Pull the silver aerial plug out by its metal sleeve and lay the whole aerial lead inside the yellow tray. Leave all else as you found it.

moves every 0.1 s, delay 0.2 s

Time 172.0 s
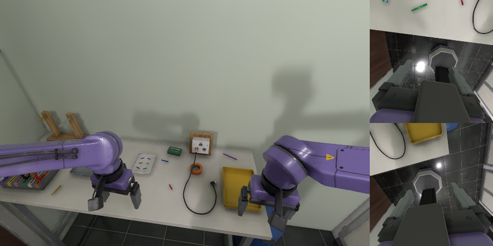C537 R549621307500600500598500479094e607537253 L452629321500600500598500479094e381554280 E511536

hold
B504500505
B513500519
B526501538
R499501504 L499502503 B538502555
B546503565
L498502503 B548503568
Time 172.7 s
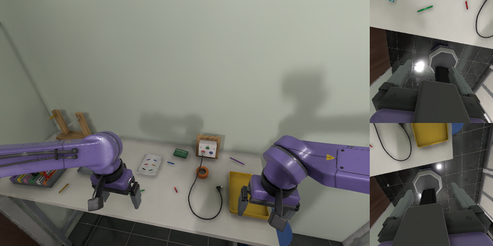C536 R549621307500600501598500479094e607538251 L451628322500600500598501479094e382555282 E511536

B545503564
B537502553
B526501537
B513500517
L501498498
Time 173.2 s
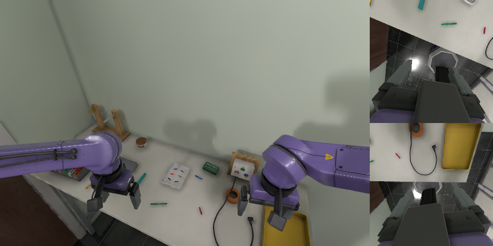C537 R549622306500600500598500479094e607537249 L451629321500600499598500479094e382555279 E511536

R502499496 L502498498
hold
hold
hold
hold
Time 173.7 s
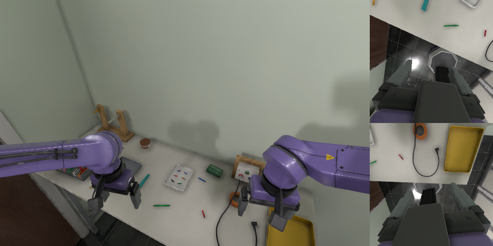C537 R549621307500600500598500479094e607537254 L451629321500600500598500479094e381554281 E511536

R500500500
hold
hold
hold
hold
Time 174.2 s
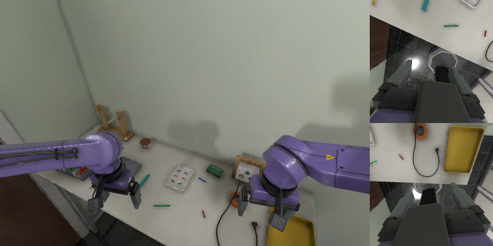C537 R549621307500600500598500479094e607537253 L451629321500600500598500479094e381554280 E511536

E493502
E472509
E438521
E403532
E377541
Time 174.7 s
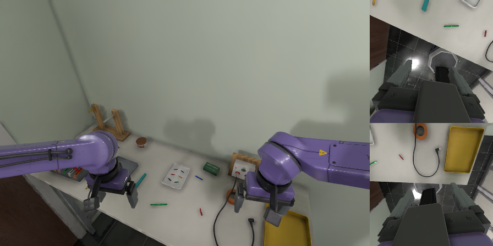C538 R545621309500600500599500484094e606537259 L447628319500600500599500484094e379554274 E509537

E368544
E377541
E403532
E440520
hold
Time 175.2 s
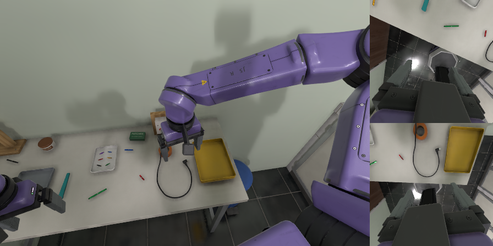C548 R496617323500600500593500537094e574533311 L407625281500600500593500537094e372550207 E478548

hold
hold
hold
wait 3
R499500502501500501500
R496500506502502502500
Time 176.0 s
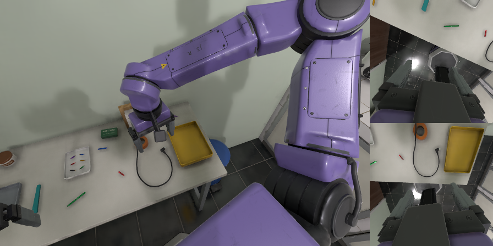C552 R477616322500600500583500556094e556532326 L398623261500600500583500556094e379549182 E466552

R491501512505503504500
R484501519508505507500
R478501526511507510500
R472499532513509513500e494504503
R466497537515510516500e494505504
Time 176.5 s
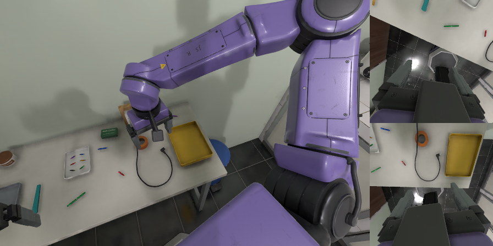C552 R474616326495600506585501553094e555532326 L398623261500600500583500556094e379549182 E466552

R459494541516511520500e492506505
R453490544517511524500e491505505
R448485544516510528500
R443479542515508531500
R440475537513506534500e489507505
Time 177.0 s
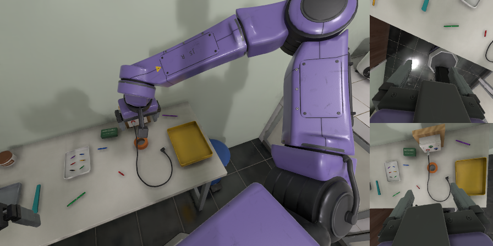C552 R459614341475593528590512541094e552533327 L398623261500600500583500556094e379549182 E466552

R438471530511503536500e488507505
R437469521508498537500e487508505
R438469510504493536500e487510506
R441472499499489534500e486511507
R445478487495484530500e486512507
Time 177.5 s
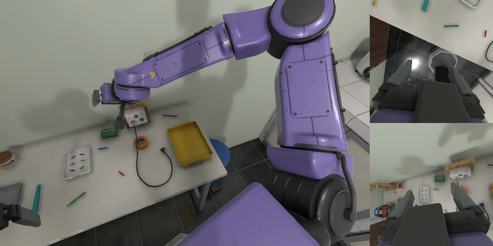C552 R435604354440567543579545540094e547536329 L398623261500600500583500556094e379549182 E466552

R452485476492480525500e486514507
R460495467490477518500e486515507
R470507462488475510500e486516507
R480519459487474501500
R491533460487475493500e485516506
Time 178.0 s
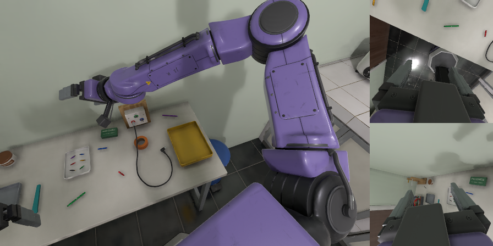C552 R415597348412543522548572550094e541540331 L398623261500600500583500556094e379549182 E466552

R502543465488477485500e486516506
R512553473490481479500e486516505
R521560484493486473500e486515504
R529563496497492469500e486515503
R533562508501498467500e487514503
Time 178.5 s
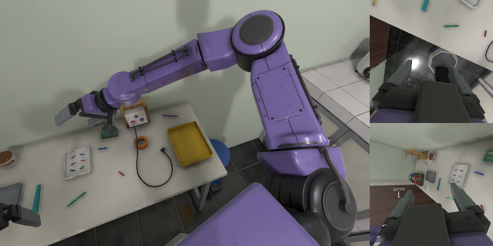C552 R413612334417555487542575551094e535546334 L398623261500600500583500556094e379549182 E466552

R537559519505503466500e487513502
R538554529509507467500e487513502
R538547537512510470500e488512501
R536539542515513473500e488510500
R533532544517514476500e489510500
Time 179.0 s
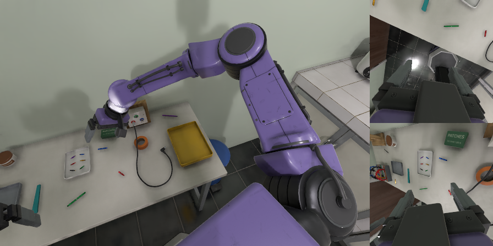C552 R426636339449585488569549553094e530552335 L398623261500600500583500556094e379549182 E466552

R530523545518515480500e490509500
R526517542517514484500e491509500
R522510539516513487500e493508500
R518506534515512490500e493505499
R513503528513510493500e496503499
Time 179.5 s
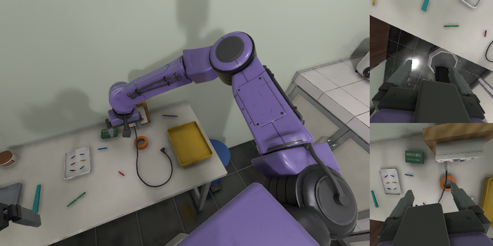C552 R439647356476596515588515545094e526556336 L398623261500600500583500556094e379549182 E466552

R510501521510507495500e495502499
R506500513507505497500e497503500
R503500507
hold
hold
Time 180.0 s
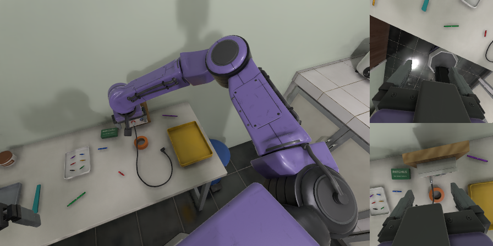C552 R444648365488594531593501536094e524558335 L398623261500600500583500556094e379549182 E466552

hold
R498511503500499500460
R497521507500499500460
R496528510500499500460
R496528511500500500471
R496524509
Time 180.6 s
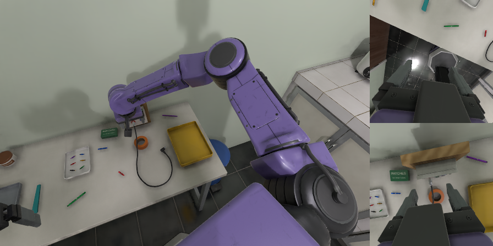C552 R443651367488594532593500535058e523560336 L398623261500600500583500556094e379549182 E466552

R497520506
R498513504
hold
hold
R500500500501500500470
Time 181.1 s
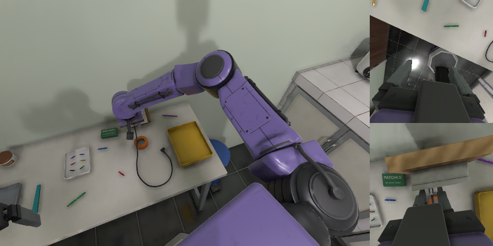C552 R442660370488594532594500535029e519566335 L398623261500600500583500556094e379549182 E466552

hold
hold
hold
hold
hold
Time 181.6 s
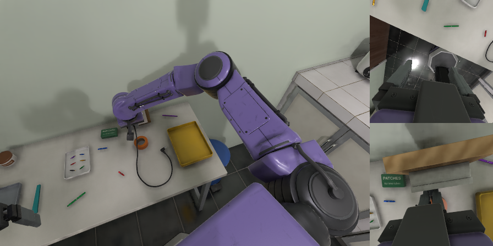C552 R442661370488594532594500535011e519567335 L398623261500600500583500556094e379549182 E466552

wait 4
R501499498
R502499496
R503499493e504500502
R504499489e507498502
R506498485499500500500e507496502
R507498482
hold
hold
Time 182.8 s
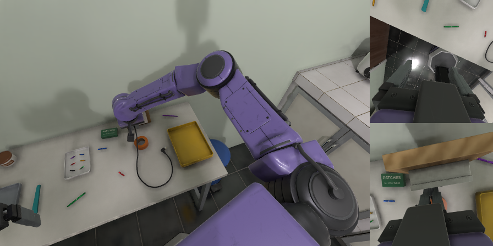C552 R443661368488594533594500535011e521566335 L399623261500600499583500556094e380549181 E466552

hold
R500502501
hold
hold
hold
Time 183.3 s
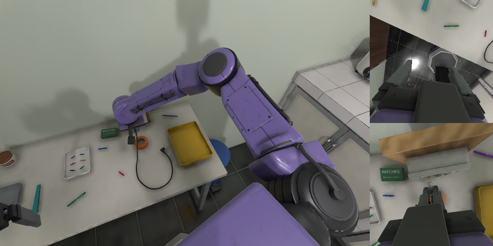C552 R444660365488594532594500535011e521565335 L399623261500600500583500556094e380549182 E466552

hold
R500497495501498500500
R500493490501496499500
R499488487503493498500
R497485486503490497500
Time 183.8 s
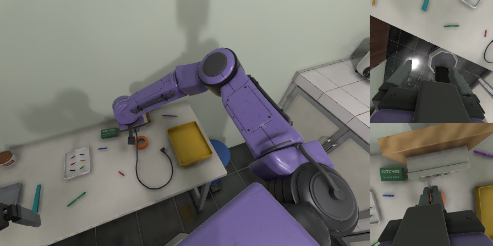C552 R444660365488594532593500536011e521565336 L398623261500600500583500556094e379549182 E466552

R493482486504487497500
R490479488505484497500
R489474489505482498500
R489470490505480498500e507486499
R489464490504480499500e512485500
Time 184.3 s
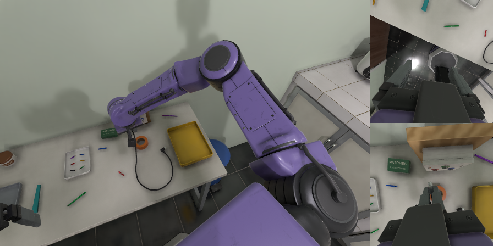C552 R442655360486593535587495548011e521560335 L398623261500600500583500556094e379549182 E466552

R490459491504479499500e515486501
R492454491503479500500
R494450491501479500500
R496447491500480500500
R499444491499480500500e525484500
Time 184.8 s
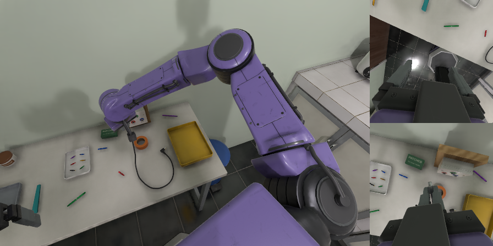C552 R438640356478591535571490570011e525554334 L398623261500600500583500556094e379549182 E466552

R502443490499480499500e526486500
R504443489498480499500e527489500
R508443488498480499500e527490500
R511443488498480499500
R514445487498479498500
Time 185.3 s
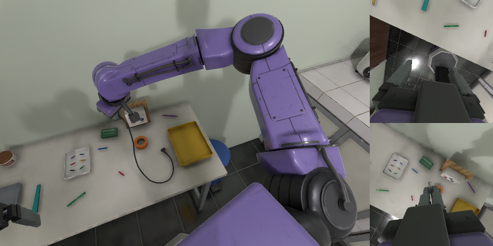C552 R437619352469591528549490587011e535547334 L398623261500600500583500556094e379549182 E466552

R517446486498479497500
R519448486498479497500e523492497
R521449487498479497500e522494497
R523450489498479497500e521496497
R525451492498479498500
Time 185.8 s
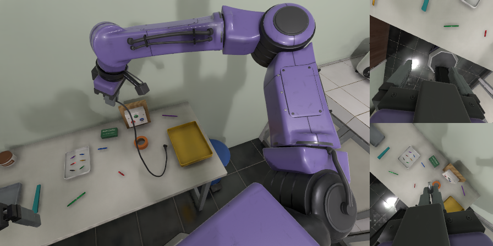C552 R443597347465592516522491597011e546543333 L398623261500600500583500556094e379549182 E466552

R527452494498479498500
R528453496497478498500
R529454499497478498500
R529454502497478498500
R530455504497478498500e507497498
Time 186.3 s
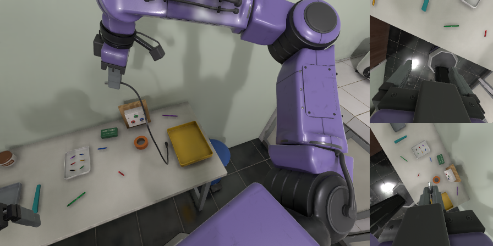C552 R452577344464593504493493600011e554540332 L398623261500600500583500556094e379549182 E466552

R530455506497478498500
R531456508497478498500
R530458509497479498500
R522469506497484499500
R513482503
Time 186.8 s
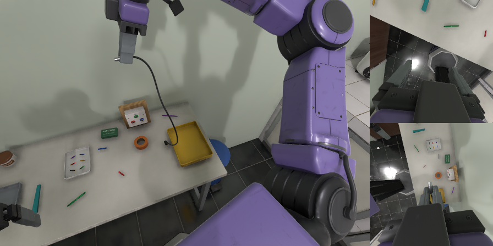C552 R464559345467594490463497593011e558539330 L398623261500600500583500556094e379549182 E466552

hold
hold
hold
hold
hold
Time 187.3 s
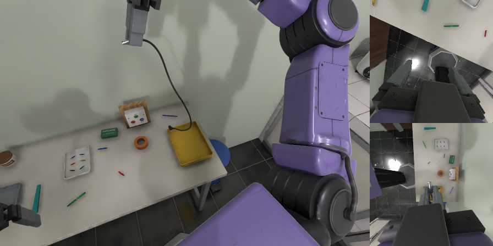C552 R470552346470594483451500587011e557537329 L398623261500600500583500556094e379549182 E466552

R500500500
R500501500
hold
hold
hold
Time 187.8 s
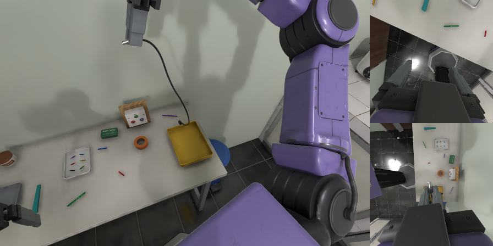C552 R470552346470594483451500587011e557537329 L398623261500600500583500556094e379549182 E466552

hold
hold
hold
hold
hold
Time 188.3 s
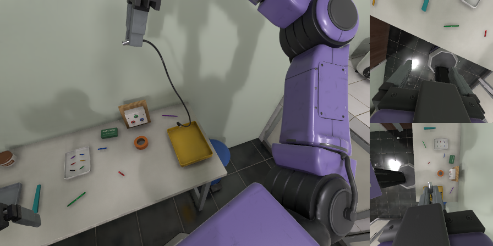C552 R470552346470594483451500587011e557537329 L398623261500600500583500556094e379549182 E466552

hold
hold
hold
hold
hold
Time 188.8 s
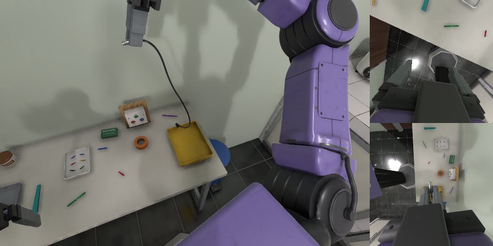C552 R470552346470594483451500587011e557537329 L398623261500600500583500556094e379549182 E466552

hold
hold
hold
hold
hold
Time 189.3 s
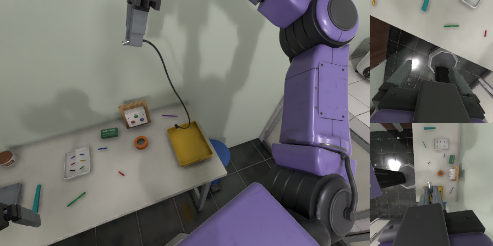C552 R470552346470594483451500587011e557537329 L398623261500600500583500556094e379549182 E466552

hold
hold
hold
hold
hold
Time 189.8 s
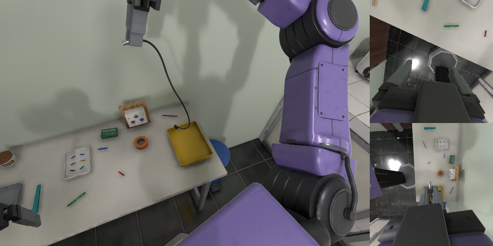C552 R470552346470594483451500587011e557537329 L398623261500600500583500556094e379549182 E466552

hold
hold
hold
hold
hold
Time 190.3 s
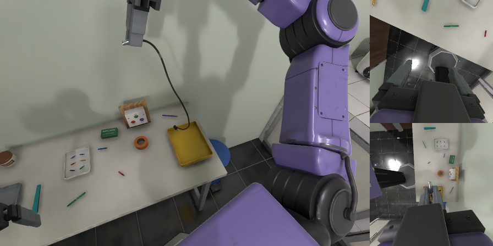C552 R470552346470594483451500587011e557537329 L398623261500600500583500556094e379549182 E466552

hold
hold
hold
hold
hold
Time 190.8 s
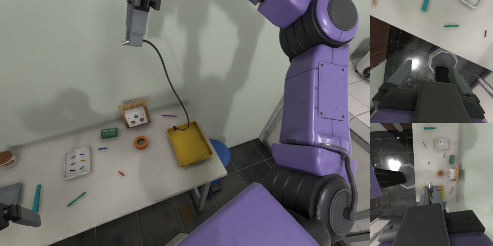C552 R470552346470594483451500587011e557537329 L398623261500600500583500556094e379549182 E466552

hold
hold
hold
hold
hold
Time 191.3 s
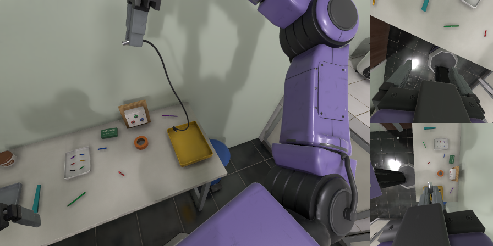C552 R470552346470594483451500587011e557537329 L398623261500600500583500556094e379549182 E466552

hold
hold
hold
hold
hold
R495521506498501499500
